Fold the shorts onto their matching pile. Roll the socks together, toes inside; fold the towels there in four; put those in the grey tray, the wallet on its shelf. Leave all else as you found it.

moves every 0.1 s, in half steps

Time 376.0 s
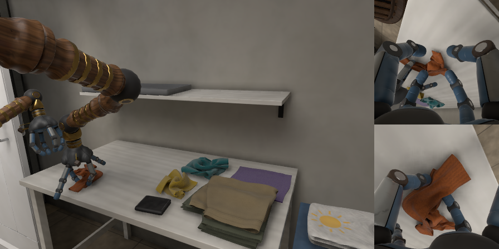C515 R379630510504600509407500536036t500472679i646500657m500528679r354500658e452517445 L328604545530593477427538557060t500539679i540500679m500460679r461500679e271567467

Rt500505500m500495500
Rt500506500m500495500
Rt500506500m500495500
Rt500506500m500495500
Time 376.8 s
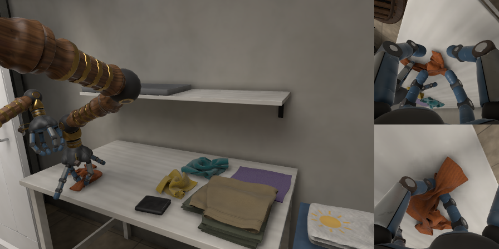C515 R379630510503600509407500536011t500486679i646500657m500517679r354500658e452517445 L328604545530593477427538557060t500539679i540500679m500460679r461500679e271567467

Rt500506500m500494500
Rt500505500m500494500
Rt500506499m500493499
Rt500506497i499500501m500493496
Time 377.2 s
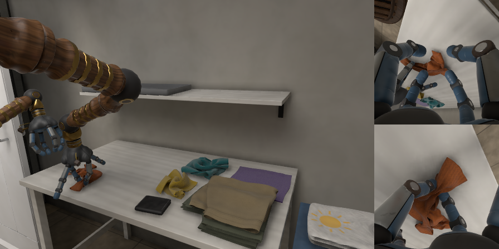C515 R379630510503600509407500536006t500489681i646500657m500514681r354500658e452517445 L328604545530593477427538557060t500539679i540500679m500460679r461500679e271567467

Rt500513493i496500503m500483491r503500503
R501502497t500519489i493500506m500475485r507500506
R501500497t500520488i492500506m500473483r508500507
Ri492500506r508500506
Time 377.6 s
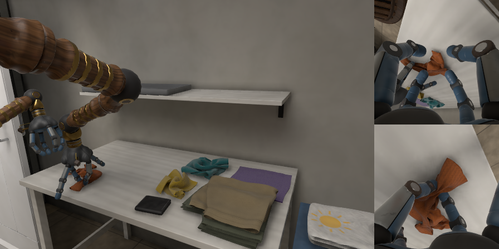C515 R379630510503600509407500536003t500491680i639500663m500514680r361500663e452517445 L328604545530593477427538557060t500539679i540500679m500460679r461500679e271567467

Ri492500506r508500506
Ri492500505r508500506
Ri492500505r508500505
Ri492500505r507500504
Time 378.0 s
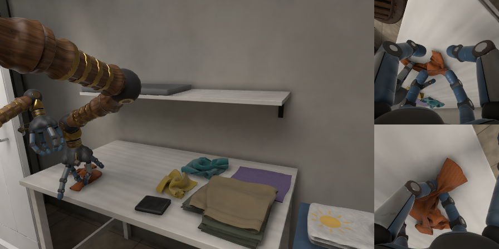C515 R379630510503600509407500536003t500491680i629500670m500514680r371500671e452517445 L328604545530593477427538557060t500539679i540500679m500460679r461500679e271567467

Ri492500505r504500502
Ri491500505r506500503
Ri492500504r507500504
Ri494500503
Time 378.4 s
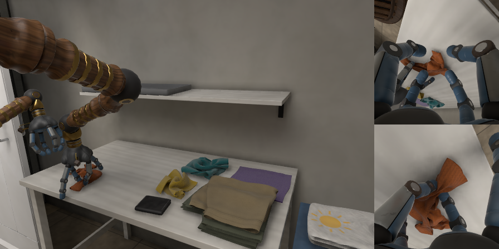C515 R379630510503600509407500536003t500491680i619500675m500514680r378500675e452517445 L328604545530593477427538557060t500539679i540500679m500460679r461500679e271567467

Ri495500502r505500502
hold
Rr502500501
Rr503500501
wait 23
R501490497
